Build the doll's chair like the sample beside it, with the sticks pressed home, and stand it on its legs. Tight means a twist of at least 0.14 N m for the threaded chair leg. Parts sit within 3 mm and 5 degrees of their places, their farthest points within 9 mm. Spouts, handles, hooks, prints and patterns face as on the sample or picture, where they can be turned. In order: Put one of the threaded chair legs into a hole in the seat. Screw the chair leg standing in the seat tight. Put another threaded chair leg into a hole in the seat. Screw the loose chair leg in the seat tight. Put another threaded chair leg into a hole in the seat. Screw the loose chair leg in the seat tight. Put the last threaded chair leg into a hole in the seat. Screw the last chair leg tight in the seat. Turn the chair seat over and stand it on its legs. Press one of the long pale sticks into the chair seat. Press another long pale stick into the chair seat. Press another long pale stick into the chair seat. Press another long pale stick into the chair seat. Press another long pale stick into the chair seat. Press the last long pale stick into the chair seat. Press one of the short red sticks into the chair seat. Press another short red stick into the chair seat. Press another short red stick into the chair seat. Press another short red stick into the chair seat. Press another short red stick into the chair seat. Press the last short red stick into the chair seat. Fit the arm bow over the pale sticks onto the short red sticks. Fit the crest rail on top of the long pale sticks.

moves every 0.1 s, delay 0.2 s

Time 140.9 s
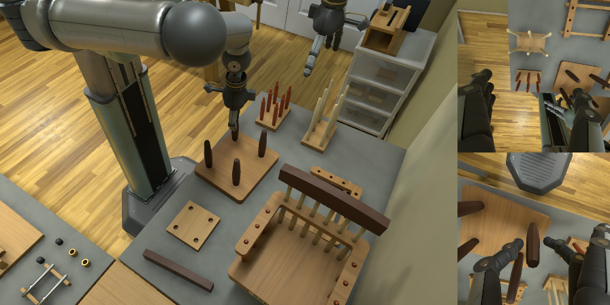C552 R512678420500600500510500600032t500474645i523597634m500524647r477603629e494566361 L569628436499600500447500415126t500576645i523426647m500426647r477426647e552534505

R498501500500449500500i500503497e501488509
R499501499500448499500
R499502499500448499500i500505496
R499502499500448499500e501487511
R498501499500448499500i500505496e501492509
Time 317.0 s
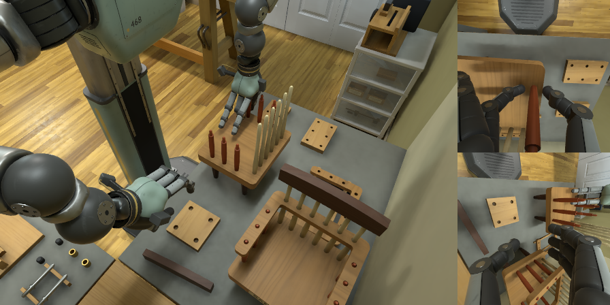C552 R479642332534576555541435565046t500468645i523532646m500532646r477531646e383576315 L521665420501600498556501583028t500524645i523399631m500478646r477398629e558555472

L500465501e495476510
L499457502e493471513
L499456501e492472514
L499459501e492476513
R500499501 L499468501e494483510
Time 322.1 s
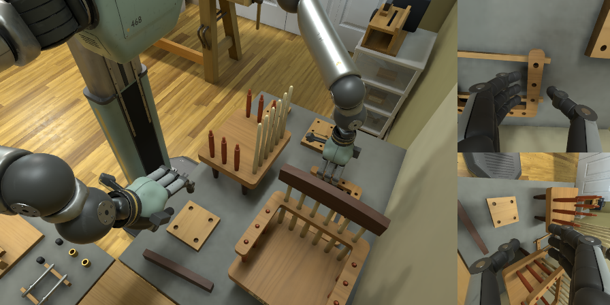C552 R479642332534576555541435565046t500468645i523532646m500532646r477531646e383576315 L585694384506600497553500585042t500531645i523471647m500471647r477472647e548588445

L500499504
hold
hold
L498501502
L498505502500501500500
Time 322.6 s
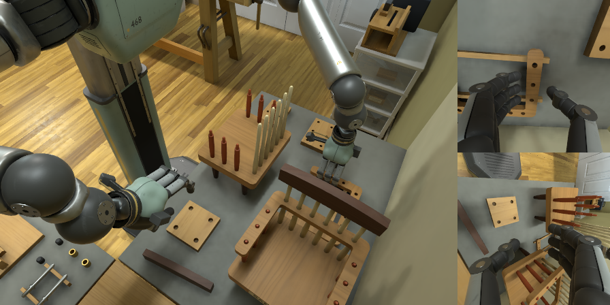C552 R480642332534576555541435565046t500468645i523532646m500532646r477531646e383576315 L586694385506600497553500585042t500531645i523471647m500471647r477472647e548588446

L498510502
L499513502t500498500i500502500m500502500r500502500
L499512502t500495500i500506500m500505500r500505500
L498508502t500495500r500505500
L499503502t500495500i500506500m500505500r500505500
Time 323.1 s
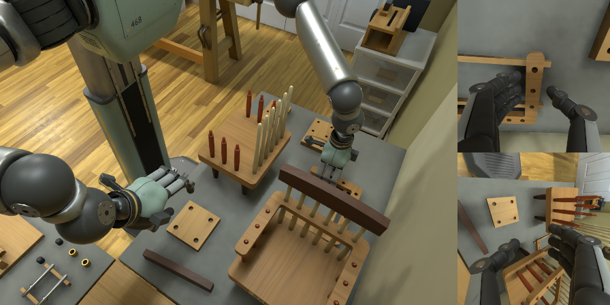C552 R480642332534576555541435565046t500468645i523532646m500532646r477531646e383576315 L585699385506600497553500585040t500530645i523472647m500472647r477473647e547591445

Lt500495500i500506500m500505500r500505500
Lt500495500i500506500m500505500r500505500
Lt500495500i500506500m500505500r500505500
Lt500495500i500501500m500505500r500505500
Lt500500499m500505500r500505500
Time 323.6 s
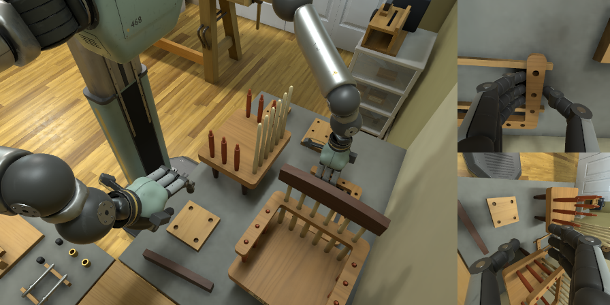C552 R479642332534576555541435565046t500468645i523532646m500532646r477531646e383576315 L585701385506600497553500584026t500523645i523480647m500479647r477480647e546593444

L499498502t500493498i500505498m500503499r500503499
L499497502t500480492i500512496m500509496r500510496
L500492502t500468485i500518494m500515494r500515494
L499485502t500466482i500519493m500517493r500517493
L497475503r500518492
L495465505i500520492m500518493
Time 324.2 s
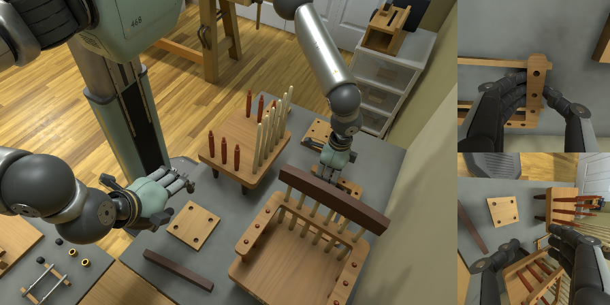C552 R480642331534576555541435565046t500468645i523532646m500532646r477531646e383576315 L585699385506600497553500585020t500521645i523483647m500483646r477483647e547592445

L494457508499500501500t500469483r500519492
L492452510
L491450511499501501500e510465519
L491449510e507464518
L491448510
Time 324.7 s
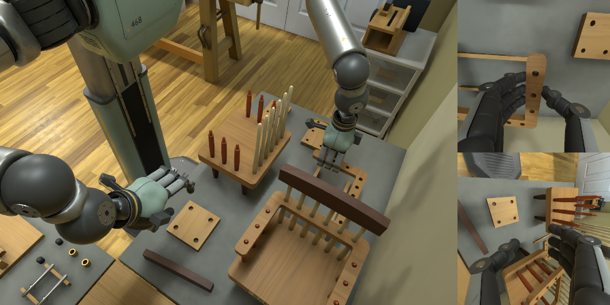C552 R480642332534576555541435565046t500468645i523532646m500532646r477531646e383576315 L583680387506600496554500584019t500519644i523482647m500482647r477482647e554577454

L490450510499500501500
L491450510
L491448511499500501500e499471514
L491448510499501501500e494463512
L491449510e489458510
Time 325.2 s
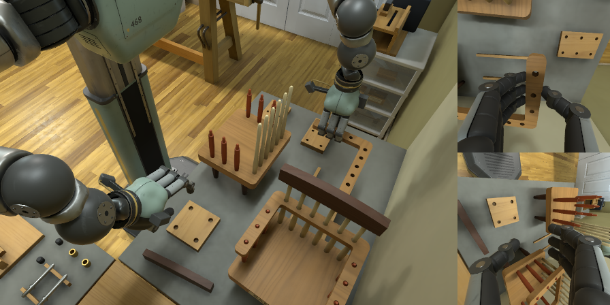C552 R479642331534576555541435565046t500468645i523532646m500532646r477531646e383576315 L578652392505600495555502584019t500519644i523482647m500482647r477482647e557559465

L490449510499500501500e487461510
L488450511e486463512
L483455513499501501500e486466514
L476460514e489473516
L467468516e489477518
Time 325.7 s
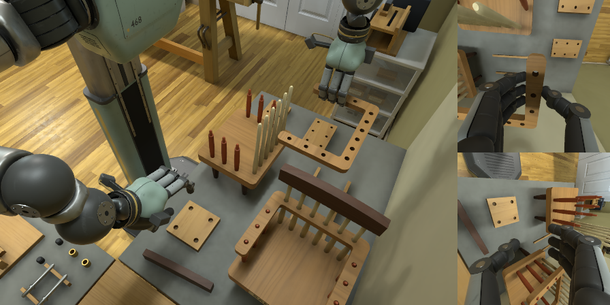C552 R479642331534576555541435565046t500468645i523532646m500532646r477531646e383576315 L572625397504600493555503583019t500519644i523482647m500482647r477482647e551538473

L461474518499500501500e488477521
L456480519t500470484m500519492e491482521
L455487519499500502500e496490519
L456498519499501502500e501498516
L457509519e504503513
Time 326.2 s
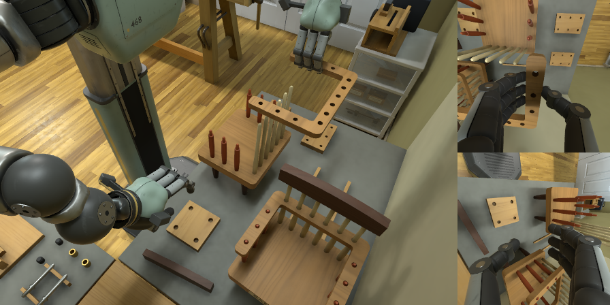C552 R479642332534576555541435565046t500468645i523532646m500532646r477531646e383576315 L554608405504600492556504583019t500519644i523482647m500482647r477482647e545524485

L461515517e505505508
L468516514e505506504
L478513510e504505501
L488509506499500501500
L494503504
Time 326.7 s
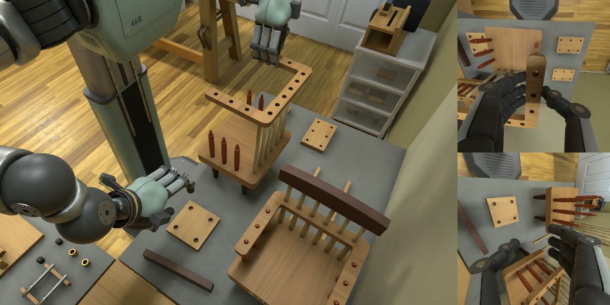C552 R480642332534576555541435565046t500468645i523532646m500532646r477531646e383575315 L534612413503600491557505582019t500519644i523482647m500482647r477482647e546524491

hold
L500499502
hold
hold
hold
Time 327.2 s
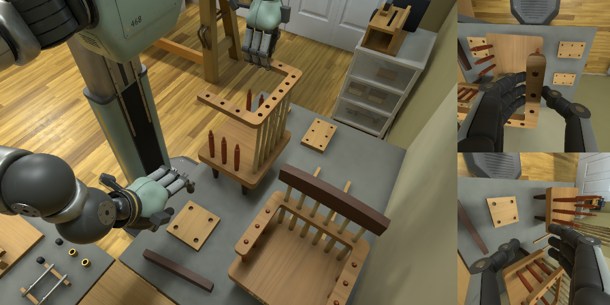C552 R480642332534576555541435565046t500468645i523532646m500532646r477531646e383575315 L529615415502600491557506582019t500519644i523482647m500482647r477482647e547525492

L499503502498500500500
L499506502497499499500
L499508502t500470485i500521491r500520491
L500508501
L499509501
L499509502
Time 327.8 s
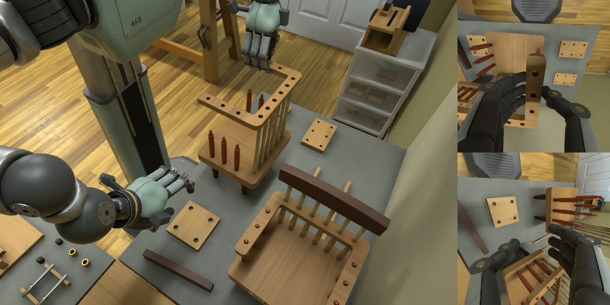C552 R480642332534576555541435565046t500468645i523532646m500532646r477531646e383575315 L529617415503599489556507582019t500519644i523482647m500482647r477482647e548527492

L499510502
L500508502
L500504502
hold
hold
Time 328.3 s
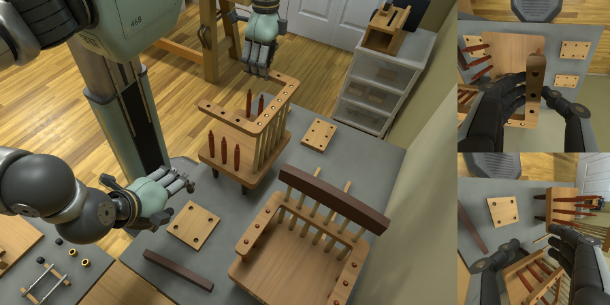C552 R480642332534576555541435565046t500468645i523532646m500532646r477531646e383575315 L529623415503599489556508582019t500519644i523482647m500482647r477482647e550530491

hold
L500502502500500500500
L500507502
L500512501500500500500
L500516501e502506491
L499520501501500500500
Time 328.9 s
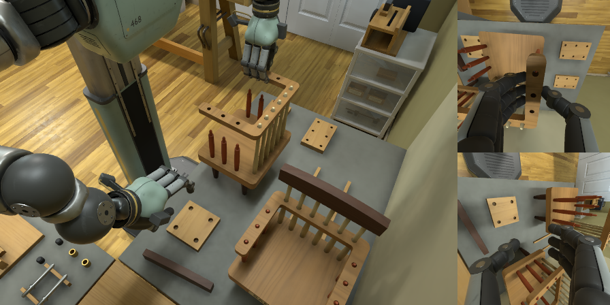C552 R479642332534576555541435565046t500468645i523532646m500532646r477531646e383575315 L529625415503599489556507582019t500519644i523482647m500482647r477482647e551531490

L499522502
L499520502501500499500
L499518502
L500515501501500499500
L500513502t500471486m500520491
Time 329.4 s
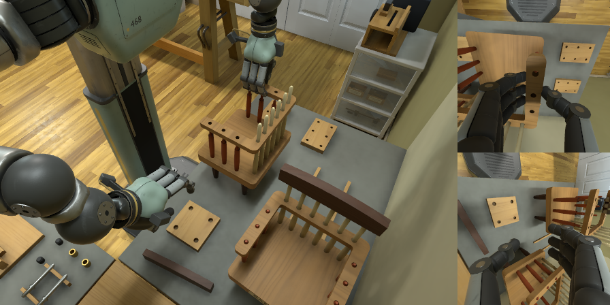C552 R480642331534576555541435565046t500468645i523532646m500532646r477531646e383575315 L529636415503600492556505583019t500519644i523482647m500482647r477482647e553535484

L499510502501500499500
L499509502502500499500
L500506501
L500503501
Lt500469485i500520492m500518493
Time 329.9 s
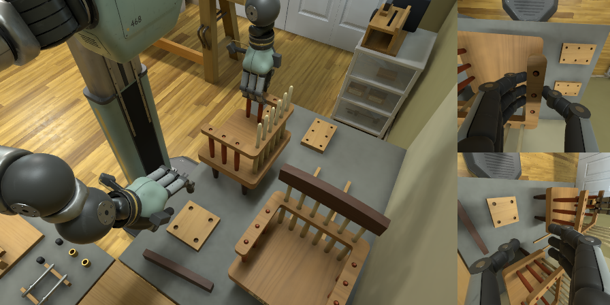C552 R479642332534576555541435565046t500468645i523532646m500532646r477531646e383575315 L529643415505600495556502583019t500520644i523483647m500483646r477483646e554539479

L500501502
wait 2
Lt500484494i500510497m500509497r500510497
Lt500499500i500501500m500501500r500501500
Lt500501500i500499500m500499500r500499500
hold
Lt500500499i500499500m500499500r500499500
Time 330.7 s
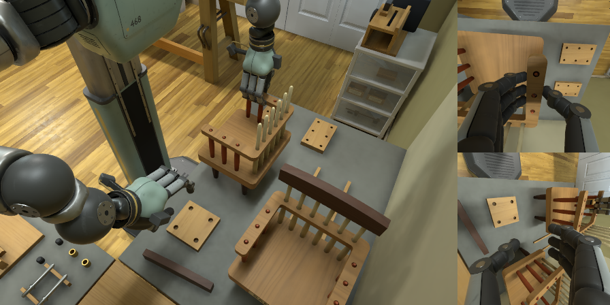C552 R479642332534576555541435565046t500468645i523532646m500532646r477531646e383575315 L529644415505600495556502583022t500522645i523482647m500482646r477482647e554539479

L499500502501500500500t500501500
Lt500504500i500495500m500495500r500495500
Lt500509500i500490500m500490500r500490500
Lt500509500i500490500m500490500r500490500
Lt500506500
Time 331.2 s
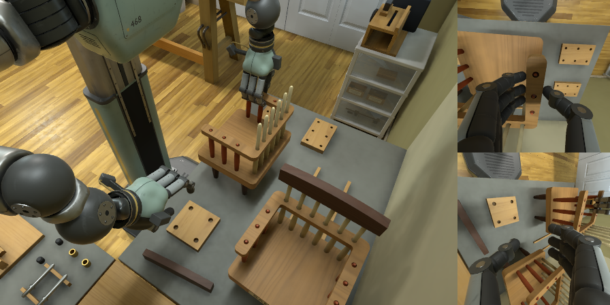C552 R480642332534576555541435565046t500468645i523532646m500532646r477531646e383575315 L529644415505600496556501583026t500523645i523479647m500479647r477480647e554539478

Li500498500m500497500
hold
L500499501
L500498501
L500497502
L500497502
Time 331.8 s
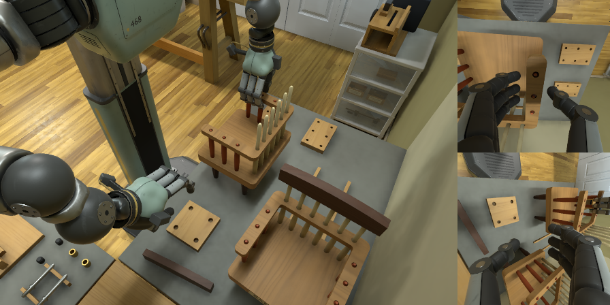C552 R480642332534576555541435565046t500468645i523532646m500532646r477531646e383575315 L529644415505600496556501583044t500532645i523470647m500470647r477470647e554539478

L500494502500500501500e497495500
L500490502502500502500
L501487504503500503500
L503488508502500503500
L506493511501500503500
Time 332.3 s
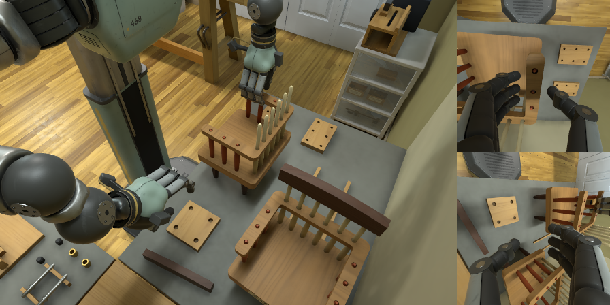C552 R480642332534576555541435565046t500468645i523532646m500532646r477531646e383575315 L529641415503600497556501583044t500532645i523470647m500470647r477470647e553537479

L506500513
L504506510501500500500
L502509506
L500511503
L500514502
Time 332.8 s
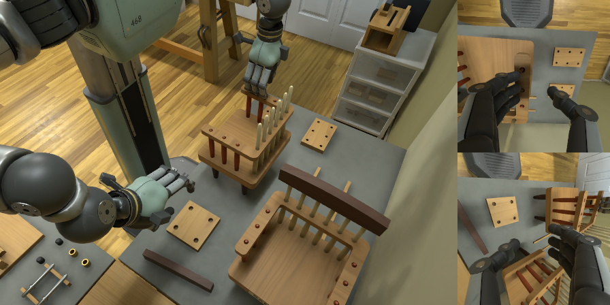C552 R480642332534576555541435565046t500468645i523532646m500532646r477531646e383575315 L531640420500600500556501583044t500532645i523470646m500470647r477470647e554537484

L501515503
L502516504i500498501
L502516505
L502516505i500497502m500497502r500497502
Li500496503m500496503r500496502
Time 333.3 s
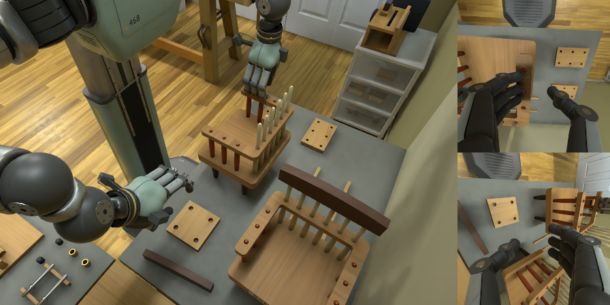C552 R479642332534576555540435565046t500468645i523532646m500532646r477531646e384575314 L531641419499600497556503583042t500532645i523472645m500472645r477472645e555539485

hold
Lm500495503r500495503
R500502499498500501500t500503500i500497500m500497500r500497500 L501513504i500495503m500495503
R499509497495499503500t500505500i500495500m500496500r500496500 L501509504m500495503r500495503
R496521493490498505500m500496500r500496500 L501502504i500495503m500495503r500495503
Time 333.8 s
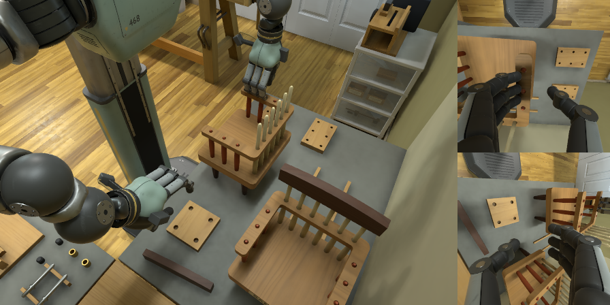C552 R479642332534577555541436565046t500468645i523531646m500531646r477531646e384575314 L531641419498600496556504582042t500532645i523472645m500472645r477472646e555539486

R493533488485498508500t500503499i500499500m500499500r500499500 L500491503e493489494
R490542485481497510500t500511497i500495499m500494499r500494499 L501481505502502498500e492484502
R487547483478496512500t500501500i500499500m500498500r500499500 L503473512501505499500i500502499m500502499r500501499e493483514
R486549484477496512500t500505499i500497500m500497500r500497500 L510477526501511500500i500503498m500503498r500503498
R488550485478496512500t500496502i500501501m500501501r500501501 L519486541500518500500r500503498
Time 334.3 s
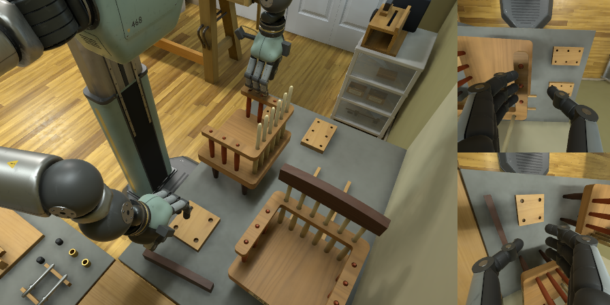C552 R477657325523590538544456578035t500474644i523527646m500527646r477527646e389575313 L532637420499600499557501582047t500532645i523466648m500466649r477466649e553536487

R491546487481496511500t500496501 L525495551500522500500i500501499m500501499
R494540490486497508500 L529500556501525500500i500501500e497507556
R495532494491498505500e523505497 L529501557501527500500e493510558
R497520497t500499500 L526501555500526499500e491515555
R498509500 L521501546500521499500e491515544
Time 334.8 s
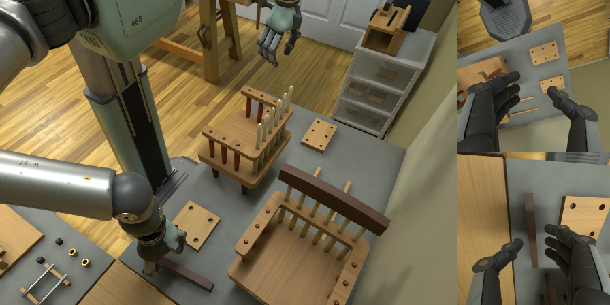C552 R470685316501600503542497590035t500473645i523526647m500526647r477526647e404578309 L544631445499600500585501553044t500532645i523470647m500470647r477470646e551535512

R499504501 L514501533501515500500
R500501501499500500500 L508500518501508500500
L504500507501503499500
L501500501
R499499500
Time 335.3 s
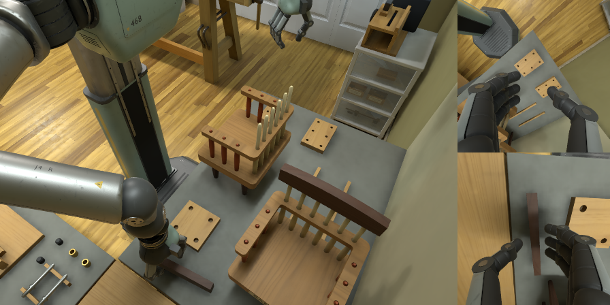C552 R470689315500600500542500591036t500472645i523526647m500526647r477526647e408579309 L552631463499600499596501527044t500532645i523470647m500470647r477470646e547542534

L499499500500500500500
L499499501
hold
hold
hold
L499500500
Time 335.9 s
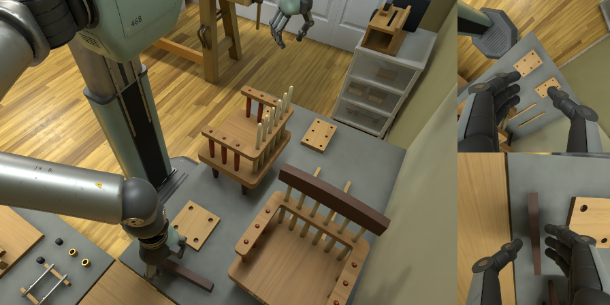C552 R470689315500600500542500591036t500472645i523526647m500526647r477526647e408579309 L553631463500600500596500527044t500532645i523470647m500470647r477470646e547542534

L499500500
hold
hold
R499502502
R499504502
R499509502
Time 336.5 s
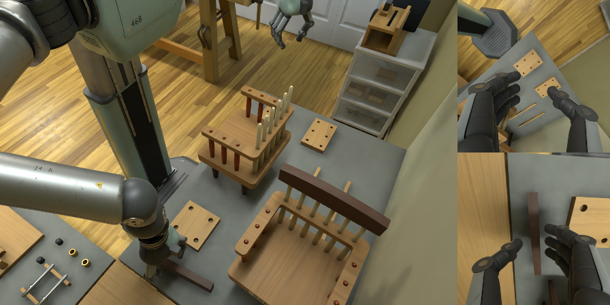C552 R470689315500600500542500591036t500472645i523526647m500526647r477526647e408579309 L553631463500600500596500527044t500532645i523470647m500470647r477470646e547542534

R499513502
R499515502
R500514502t500501500i500498500m500498500r500498500
R499511501t500505500i500495500m500495500r500495500
R499507501i500495500m500495500r500495500
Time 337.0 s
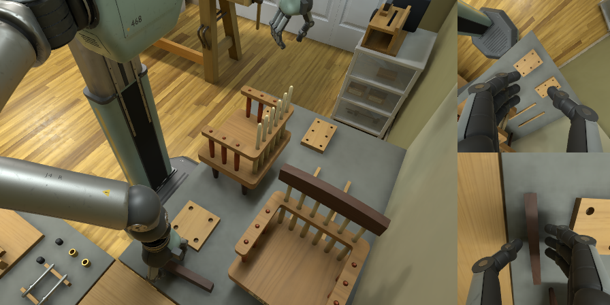C552 R470696316500600500542500591036t500472645i523526647m500526647r477526647e410581309 L553631463500600500596500527044t500532645i523470647m500470647r477470646e547542534

R499503501t500505500i500495500m500495500r500495500
Rt500505500i500495500m500495500r500495500
Rt500505500i500495500m500495500r500495500
Rt500505500i500495500m500495500r500495500
Rt500505500i500494500m500495500r500495500
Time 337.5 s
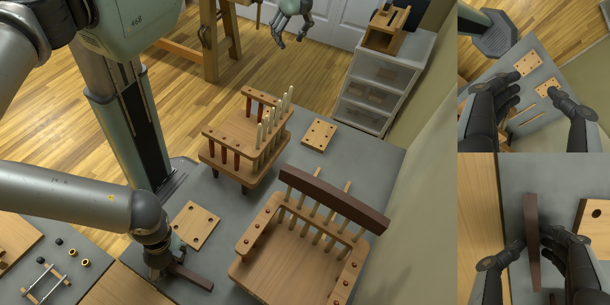C552 R470698316500600500542500591022t500479645i523519647m500519647r477519647e411582309 L553631463500600500596500527044t500532645i523470647m500470647r477470646e547542534

Rt500505500i500494500m500495500r500494500
Rt500499500i500499500m500494500r500499500
Rt500509496i500495498m500495498r500495498
Rt500522489i500489495m500490495r500489495
Rt500533481i500483492m500484492r500483492
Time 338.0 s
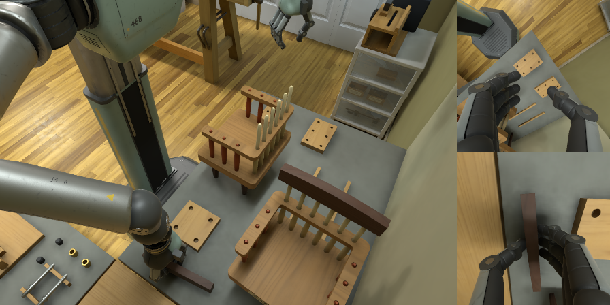C552 R470698316500600500542500591015t500481645i523514647m500514647r477514647e411582309 L553631463500600500596500527044t500532645i523470647m500470647r477470646e547542534

Ri500483492
Rm500483492r500483492
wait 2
R500498501
R500497501
R500492501
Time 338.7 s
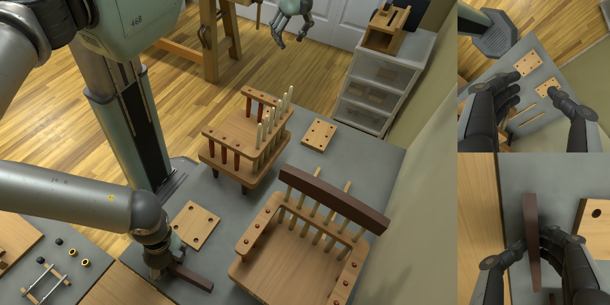C552 R470698316500600500542500591011t500484644i523513646m500513646r477513646e411582309 L553631463500600500596500527044t500532645i523470647m500470647r477470646e547542534

R500485501
R503476504500497500500
R508468508500494500500
R514461513500490500500
R518458517501486501500e516482500
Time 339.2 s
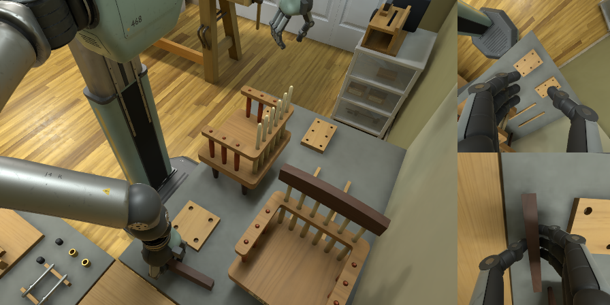C552 R470692316500600500540500591011t500484644i523513646m500513646r477513646e409580309 L553631463500600500596500527044t500532645i523470647m500470647r477470646e547542534

R521456519501484501500e520479500
R522455520500484501500e522478501
R521455520500484501500e520478501
R522455520501484500500e522470504
R522457520501484500500e526463508
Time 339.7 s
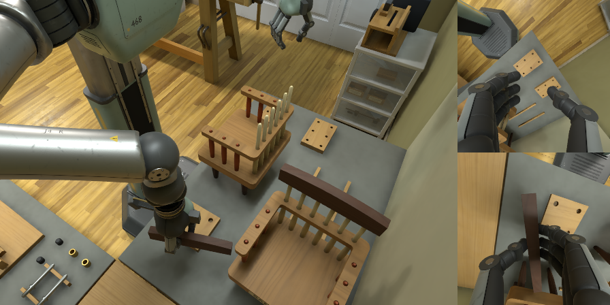C552 R480670325499600501516500599011t500484644i523513646m500513646r477513646e416571309 L553631463499600500596500527044t500532645i523470647m500470647r477470646e547542534

R524457520501484501500e528464510
R526458520501484501500e529464513
R527459520501484500500e528464516
R527460521501484500500e527467518
R527459521501483500500e527465522
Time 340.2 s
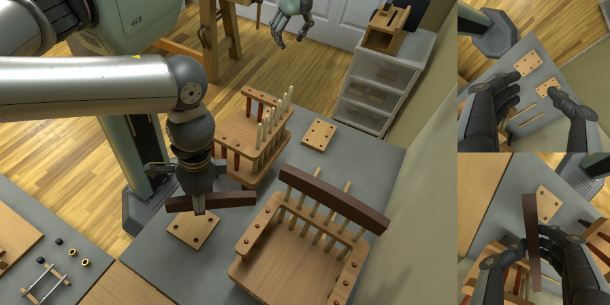C552 R493646336498600502485498599011t500484644i523513646m500513646r477513646e429552314 L553631463500600500596500527044t500532645i523470647m500470647r477470646e547542534

R527460521501483500500e526467524
R527460520501484500500e524471525
R527460521501484500500e523468530
R526461521501484500500e523470531
R526467525501484500500e524478529
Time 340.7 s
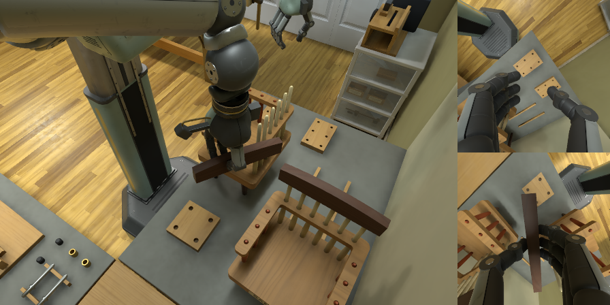C552 R509624347496600502455496589011t500484644i523513646m500513646r477513646e442534326 L553631463500600500596500527044t500532645i523470647m500470647r477470646e547542534

R526476531502484500500e526486527
R524486537502484500500e528492526
R523494541501484500500t500530484i500482492r500482492e529496526
R519500540501485500500e527499523
R516502534501488499500e522501519
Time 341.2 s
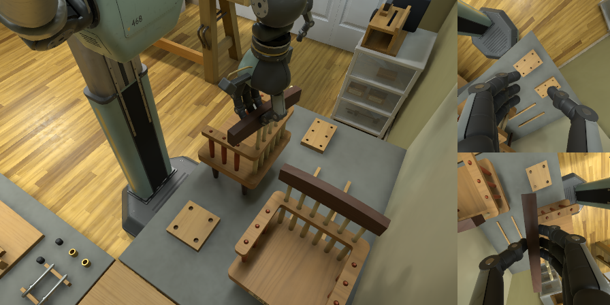C552 R523609362495600503430494571011t500484644i523513646m500513646r477513646e455522342 L553631463500600500596500527044t500532645i523470647m500470647r477470646e547542534

R510503523501492499500
R504503512501496500500 L498499499
R500502504
hold
R498499499500500499500
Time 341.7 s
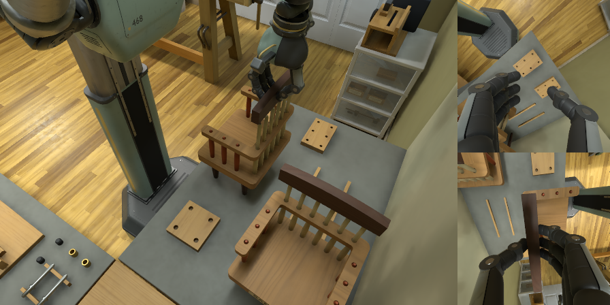C552 R531610378494600503418493557011t500484644i523513646m500513646r477513646e465522351 L553631463499600500596500527044t500532645i523470647m500470647r477470646e547542534

hold
R498499500
R499503497501499500500
R499506494501499501500
R498507495
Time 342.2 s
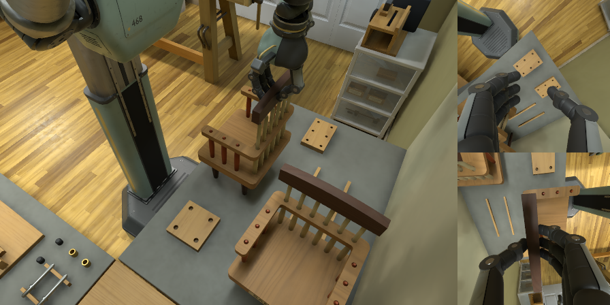C552 R532611378494600503418494556011t500484644i523513646m500513646r477513646e465522351 L553631463499600500596500527044t500532645i523470647m500470647r477470646e547542534

R498506498
R498506499
R498506500
R498506500
R498505500
